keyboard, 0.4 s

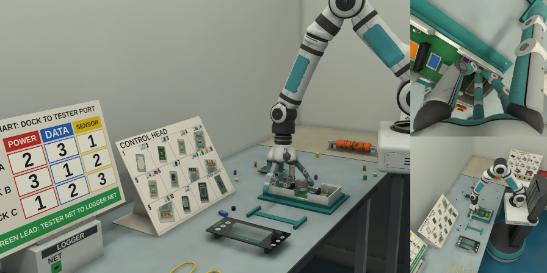R 248 576 1520, -3 99 -17, -56 12 82, 10, tips 0 -12 148, 106 -35 135, 8 10 147, -8 11 147, -106 -34 135. Base. Camera 616, -1 25 97, 100 3 0

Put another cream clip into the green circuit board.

> f2 z2 thumb 0 -5 2 index -2 1 2 middle 2 3 0 ring -2 4 1
